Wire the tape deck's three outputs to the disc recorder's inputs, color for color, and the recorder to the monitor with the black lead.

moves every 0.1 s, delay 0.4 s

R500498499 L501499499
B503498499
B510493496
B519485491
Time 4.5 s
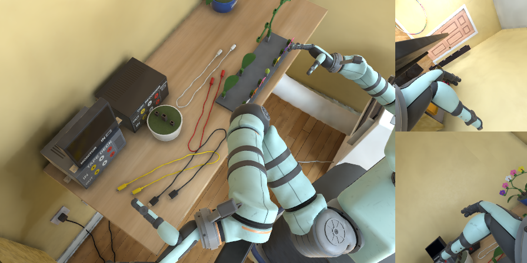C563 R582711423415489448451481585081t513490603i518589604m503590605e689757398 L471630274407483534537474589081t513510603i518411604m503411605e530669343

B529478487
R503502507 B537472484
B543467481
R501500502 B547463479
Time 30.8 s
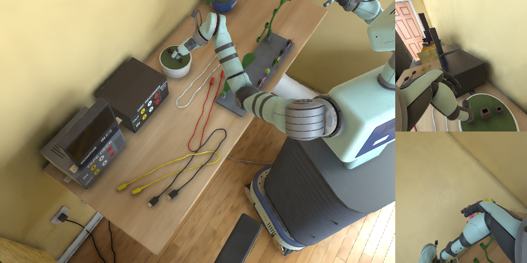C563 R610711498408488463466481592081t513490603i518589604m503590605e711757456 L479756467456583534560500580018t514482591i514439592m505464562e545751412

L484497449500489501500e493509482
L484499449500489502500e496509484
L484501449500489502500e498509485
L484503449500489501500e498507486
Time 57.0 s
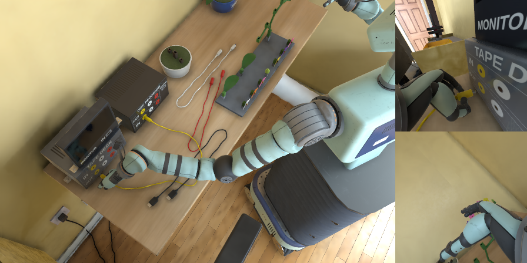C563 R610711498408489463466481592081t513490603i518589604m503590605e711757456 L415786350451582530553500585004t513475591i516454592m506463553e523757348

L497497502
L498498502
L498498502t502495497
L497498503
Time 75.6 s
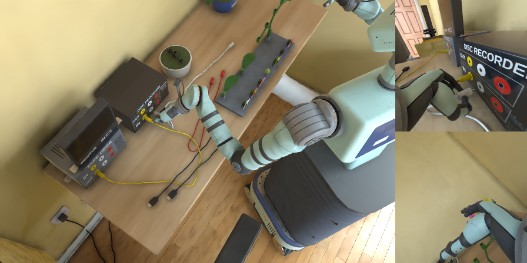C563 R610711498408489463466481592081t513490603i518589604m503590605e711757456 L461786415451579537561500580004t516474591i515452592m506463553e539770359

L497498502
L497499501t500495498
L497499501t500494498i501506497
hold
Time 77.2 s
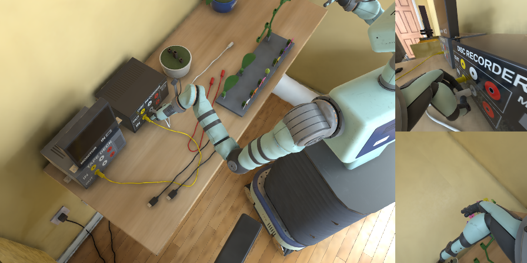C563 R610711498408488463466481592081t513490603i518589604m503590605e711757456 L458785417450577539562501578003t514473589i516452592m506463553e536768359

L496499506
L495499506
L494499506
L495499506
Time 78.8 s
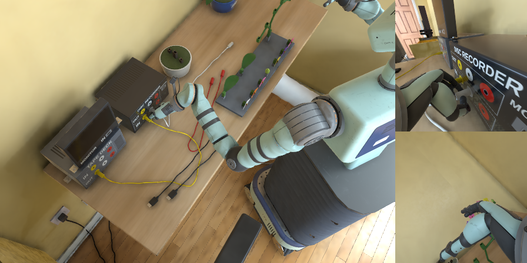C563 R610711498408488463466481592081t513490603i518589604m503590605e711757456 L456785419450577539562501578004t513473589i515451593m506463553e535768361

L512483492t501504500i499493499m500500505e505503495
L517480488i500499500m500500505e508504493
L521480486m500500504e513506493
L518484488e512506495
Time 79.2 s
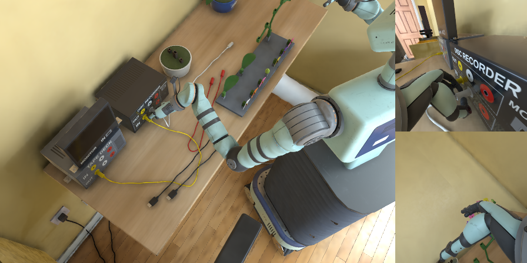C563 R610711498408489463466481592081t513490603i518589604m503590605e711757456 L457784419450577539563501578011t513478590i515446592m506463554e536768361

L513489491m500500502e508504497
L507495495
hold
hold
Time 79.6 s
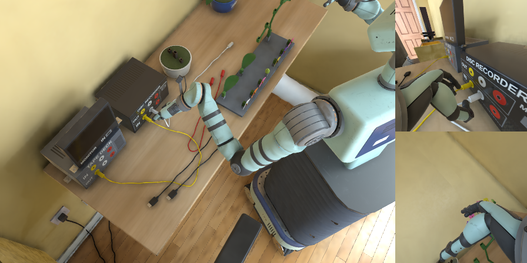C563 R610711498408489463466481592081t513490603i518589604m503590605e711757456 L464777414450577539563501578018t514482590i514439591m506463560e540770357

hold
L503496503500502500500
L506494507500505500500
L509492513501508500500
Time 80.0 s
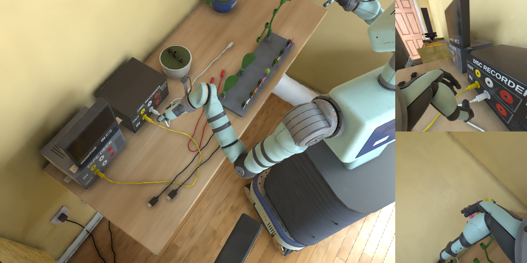C563 R610711498408489463466481592081t513490603i518589604m503590605e711757456 L467774411450577539563501578018t514482590i514439592m506463562e542771356

L513490518501512500500
L516487523500515501500
L518486526500517500500e493497499
L519486527501518500500e491496500
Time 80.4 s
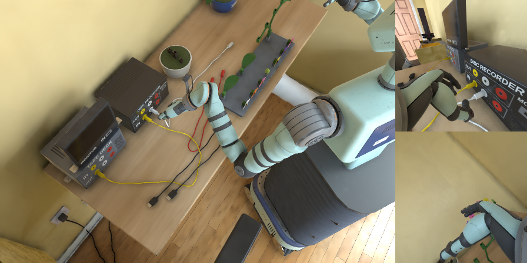C563 R610711498408489463466481592081t513490603i518589604m503590605e711757456 L469773414452578542567501575018t514482590i514439592m506463562e542771356

L519486528501518500500e491496502
L519488528500518500500e490495503
L519490528500518500500e490494503
L518493528501518500500e490494502
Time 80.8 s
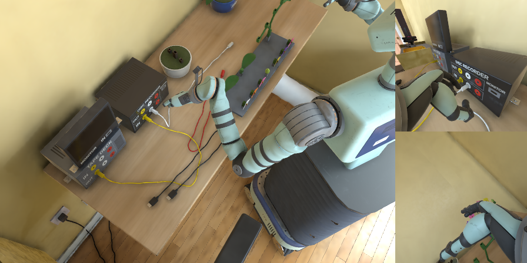C563 R610711498408488463466481592081t513490603i518589604m503590605e711757456 L476768425463577552582501557018t514482590i514439592m506463562e541771356

L518495528501518500500e489494503
L518496528500518499500e488493504
L519497529500519499500
L519498530501519500500
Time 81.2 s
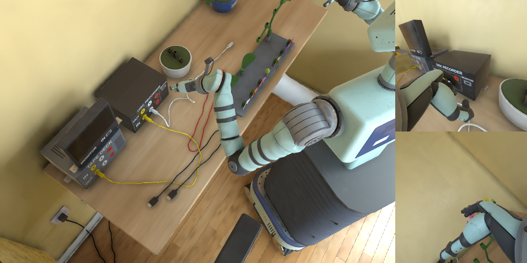C563 R610711498408489463466481592081t513490603i518589604m503590605e711757456 L485764438478577560594501533018t514482590i514439592m506463562e537769358

L518500529501518500500
L518501529501518500500
L518502529500518499500
L518503529500518499500e488490511
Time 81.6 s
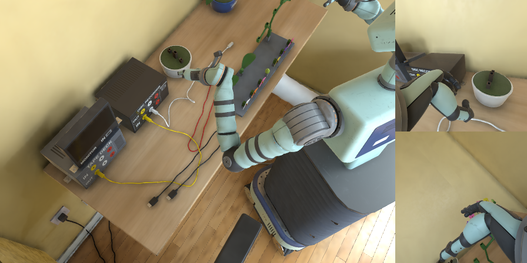C563 R610711498408489463466481592081t513490603i518589604m503590605e711757456 L494763451496577563600501506018t514482590i514439592m506463562e532766360

L518505529501518500500
L518505529501518500500
L518505530501518500500
L518508530500518499500
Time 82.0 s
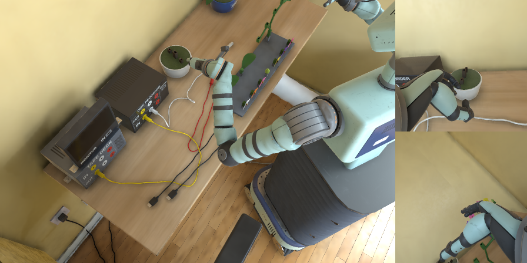C563 R610711498408489463466481592081t513490603i518589604m503590605e711757456 L503764465513577562598501479018t514482590i514439592m506463562e528763364

L518510530500518499500
L518512530501518500500
L518514530501518500500
L518516531500518500500
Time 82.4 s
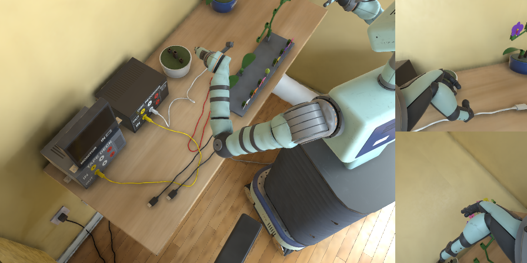C563 R610711498408489463466481592081t513490603i518589604m503590605e711757456 L512767478530577557588501453018t514482590i514439592m506463562e524759370

L518516530500518500500
L516514527500516500500
L514512523501513500500
L510508516501509500500
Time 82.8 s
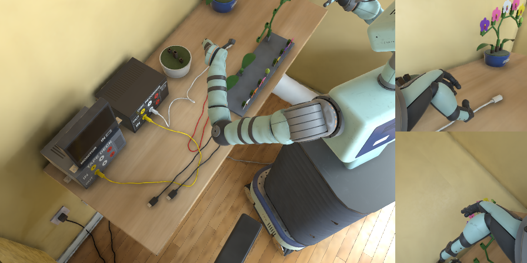C563 R610711498408489463466481592081t513490603i518589604m503590605e711757456 L520774491544577546572500430018t514482590i514439592m506463562e523755380

L506504509500506500500
L503501503
L501499500
hold
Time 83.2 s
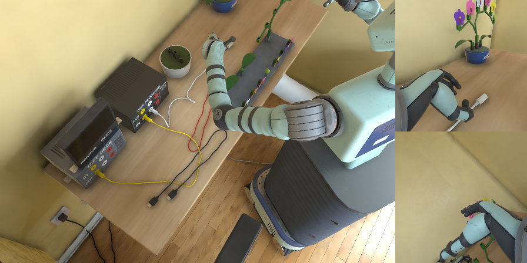C563 R610711498408488463466481592081t513490603i518589604m503590605e711757456 L527780503554577535554501416018t514482590i514439592m506463562e525751392

hold
L505503502
L511509504
L516514507500500499500
L517517508
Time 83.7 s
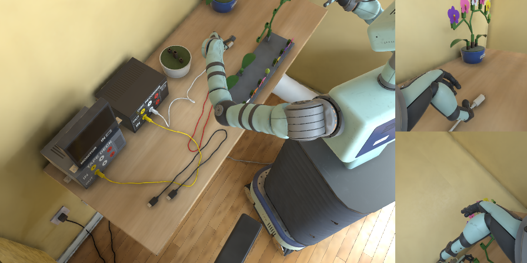C563 R610711498408488463466481592081t513490603i518589604m503590605e711757456 L528781504555577533551501414018t514482590i514439592m506463562e526750396

L514516506
L509513503
L504508501
L502505500
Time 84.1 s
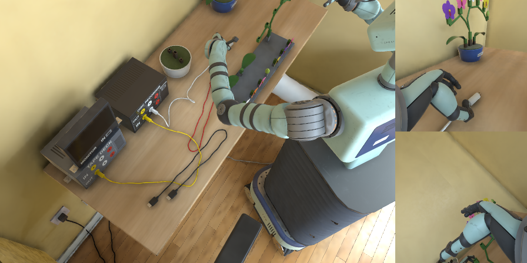C563 R610711498408489463466481592081t513490603i518589604m503590605e711757456 L533786506555576533551500414018t514482590i514439592m506463562e529751398

hold
hold
hold
Lt500495500i500505500
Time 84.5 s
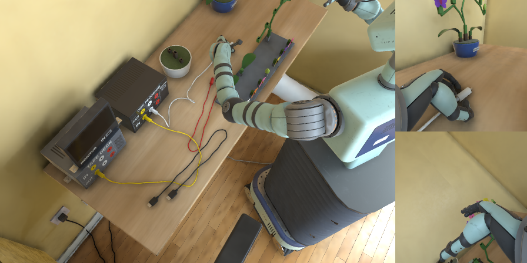C563 R610711498408488463466481592081t513490603i518589604m503590605e711757456 L537792509556576533551500414018t514482590i514439592m506463562e533753401

hold
hold
Li501504500
Li501504500
Lt500498500i501504500
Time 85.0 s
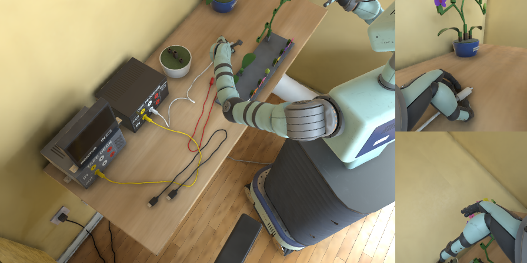C563 R610711498408488463466481592081t513490603i518589604m503590605e711757456 L537793509555576533551500414017t514481590i514440591m506463562e533753401

Lt500497500i500504500
Lt500496500i500504500
Li500504500
Lt499501500i500500501
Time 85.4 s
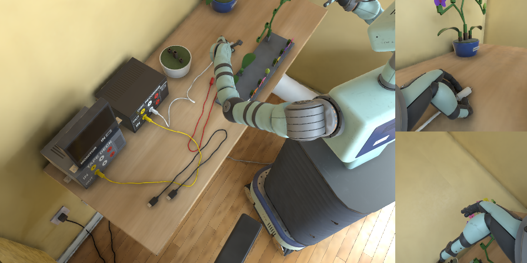C563 R610711498408488463466481592081t513490603i518589604m503590605e711757456 L537793509555576533551500414010t515477590i515446591m506463562e533753401

Lt499498499i500502499m500500499
Lt500494497i501506497m500500497
Lt500491496i501508495
Lt500494497i501506497m500500497
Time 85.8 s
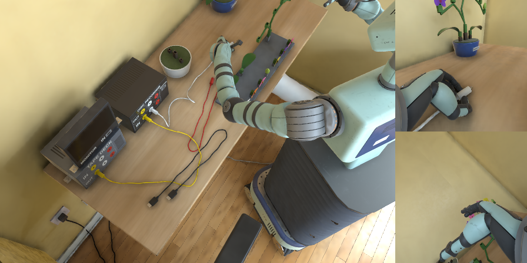C563 R610711498408488463466481592081t513490603i518589604m503590605e711757456 L537793509555576533551500414005t515475590i515450591m506463562e533753401

L500497499t500494498i501505498m500500497
L500495499
L500488499m500500497
L500479499t501496499
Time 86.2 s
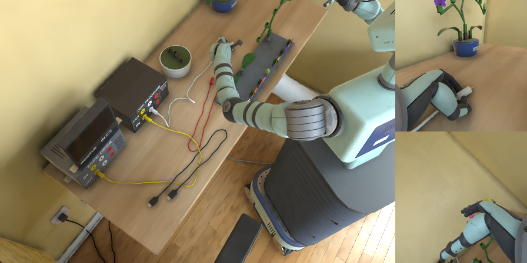C563 R610711498408488463466481592081t513490603i518589604m503590605e711757456 L537793509555576533551500414004t515474590i515451591m506463560e533753401

L501476499t501497499i501504498m500500498
L501479499m500500498
L500485499m500500498
L500492499
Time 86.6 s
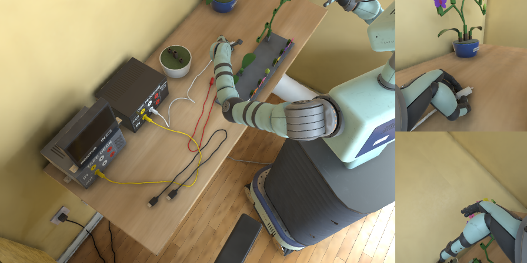C563 R610711498408488463466481592081t513490603i518589604m503590605e711757456 L537791509555577533551500414004t514473590i515451591m506463557e532752401

hold
hold
hold
L498498493500499500500
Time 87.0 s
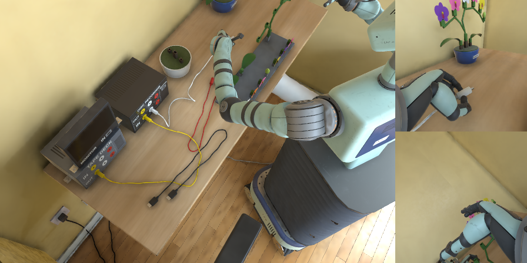C563 R610711498408488463466481592081t513490603i518589604m503590605e711757456 L537783509555577533551500414004t515474590i516451591m506463554e530751400

L495497486500497500500
L490495477500494500500
L485493468500492500500
L482492460500490500500t501496499
L480492456500489500500t501495499i500505498
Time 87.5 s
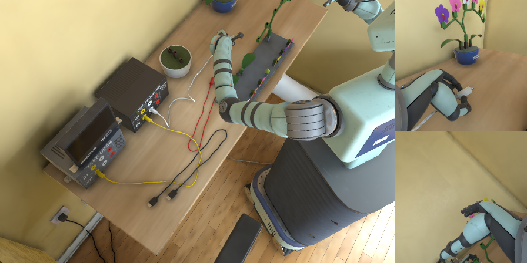C563 R610711498408488463466481592081t513490603i518589604m503590605e711757456 L536782508555576533552500414004t515474590i516451591m506463554e529751399

L479491454500488500500t501494498i500506497m500499499
L479491453499488500500t501493498i501507497
L479492453499488501500t502492497i502508496
L479492453500487501500i502509495
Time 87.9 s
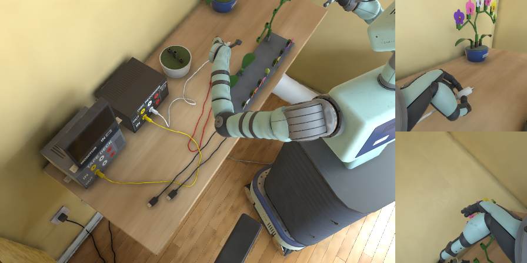C563 R610711498408488463466481592081t513490603i518589604m503590605e711757456 L530780495550577540562500421004t515474590i516451591m506463554e525755385

L478492454500487500500
L477494454499487500500t501491497i501510495
L476496455499487500500
L475496456499486500500
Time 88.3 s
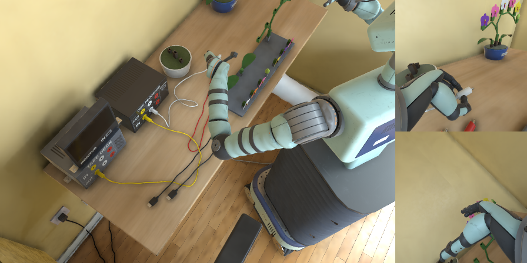C563 R610711498408489463466481592081t513490603i518589604m503590605e711757456 L520777475542577548575500434004t515473590i516451592m506462553e523758365

L474497456499486500500
L473498456499486501500
L473498456499486501500
L474498456500486500500
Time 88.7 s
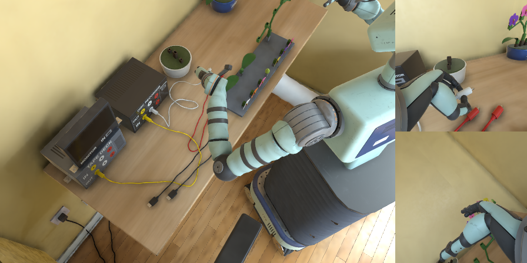C563 R610711498408489463466481592081t513490603i518589604m503590605e711757456 L509774455531578555587500450003t515473590i515452592m506462553e524758347

L474498456500485500500
L473499456499485500500
L472500457499485500500
L471501458499485500500
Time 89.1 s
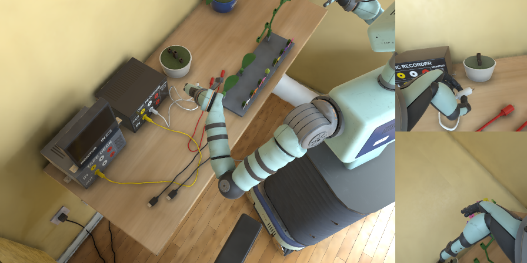C563 R610711498408489463466481592081t513490603i518589604m503590605e711757456 L497773436518578559595501470003t515473590i515452592m506462553e528756332

L470502458499485500500e510496484
L471503458499484501500e509497487
L471502459499484501500
L470502459499484500500
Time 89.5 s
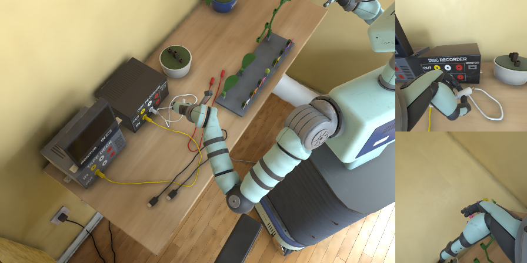C563 R610711498408489463466481592081t513490603i518589604m503590605e711757456 L484773418505578562600500491003t515473590i515452592m506462553e533754320

L470503459499484500500
L470504460499484500500
L469505461499484500500
L467507462499484500500e498502504
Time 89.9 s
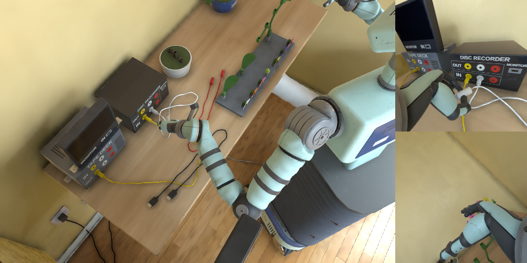C563 R610711498408489463466481592081t513490603i518589604m503590605e711757456 L470774400491579560599501514003t515473590i515452592m506462553e537752314

L466509464499484500500e495502507
L466509465499483500500e492503511
L466509465499483500500e490504513
L466510467499484501500e488503515
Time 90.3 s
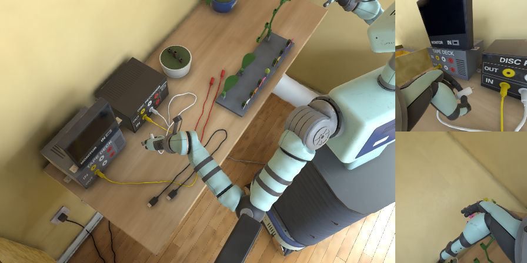C563 R610711498408489463466481592081t513490603i518589604m503590605e711757456 L456777382477580556593500537003t515473590i515452592m506462553e539752313

L468509473499485501500e485501517
L470507480499487500500
L475505489500491500500
L480503498500495500500
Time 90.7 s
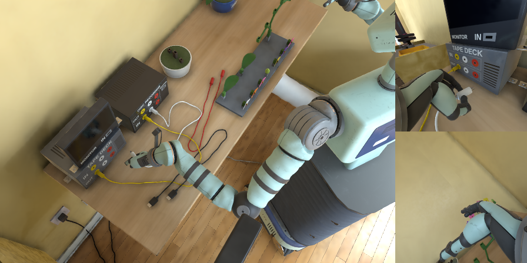C563 R610711498408489463466481592081t513490603i518589604m503590605e711757456 L440781367465581548581500558003t515473590i515452592m506462553e536753317

L487501502
L493499503
L497498502t502494498i501507496
L500498501t502496499i501504497
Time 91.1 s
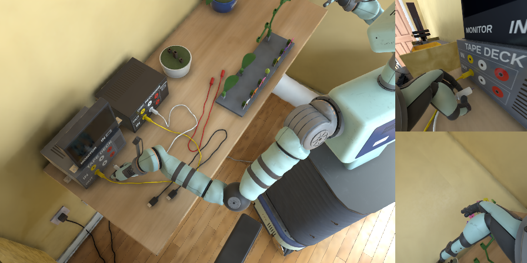C563 R610711498408489463466481592081t513490603i518589604m503590605e711757456 L426785358457581541569501572003t515473590i515452592m506462553e529752324

hold
hold
Lt500496499
hold
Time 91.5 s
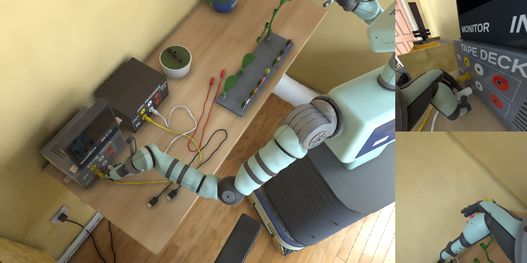C563 R610711498408489463466481592081t513490603i518589604m503590605e711757456 L422785359456581540568501573004t515473590i515452592m506462553e525751328

L502498500
hold
L501498500
hold
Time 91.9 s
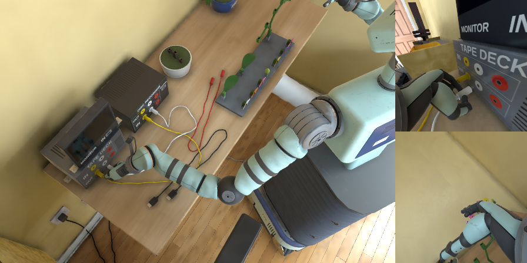C563 R610711498408489463466481592081t513490603i518589604m503590605e711757456 L422786359456581540568501573004t516473591i515451592m506462553e525751328

hold
L499498501498501498500
L497499502496502496500
L496499503497501497500
L496497503
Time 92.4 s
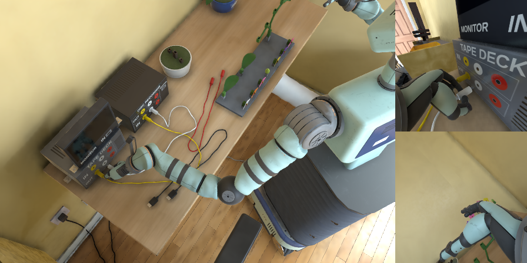C563 R610711498408489463466481592081t513490603i518589604m503590605e711757456 L422786359456581540568501573005t516474591i515451591m506462553e525752328

L497497503
L497498502
L497498502
Lt501494498i501505498
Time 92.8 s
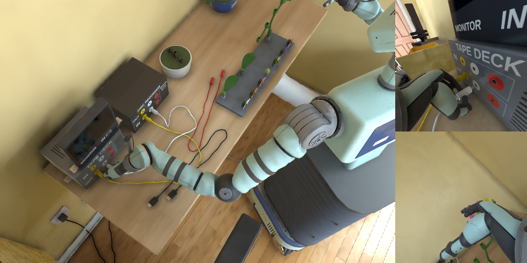C563 R610711498408489463466481592081t513490603i518589604m503590605e711757456 L420786360460584537569501572005t516474591i515451591m506462553e523750330

L498499502t501493497i501506497
Lt502492497i501507497
Lt502491497i501508496
Lt503491497i502509496
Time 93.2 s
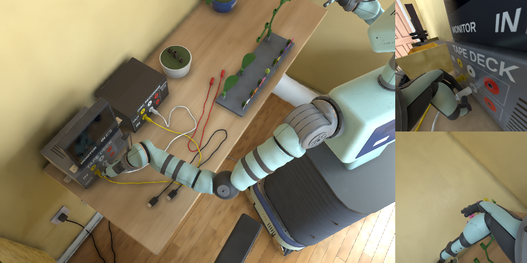C563 R610711498408489463466481592081t513490603i518589604m503590605e711757456 L419786361460584537569501572005t515474591i515451591m506462553e521750332

Li502508496
L500498501500496500500t502493498i501507497
L500498501500491500500t501494498i500506497
L500498501501490500500t501495498
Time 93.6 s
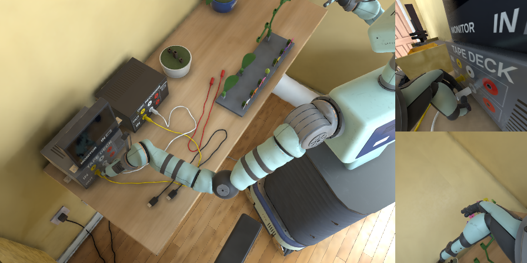C563 R610711498408489463466481592081t513490603i518589604m503590605e711757456 L419786361460584537569501572004t514473590i515452591m506462553e521749332

L501499501500490500500t502496499i501505498
Li501504498
L500498500500498500500
Lt502496499m500501501
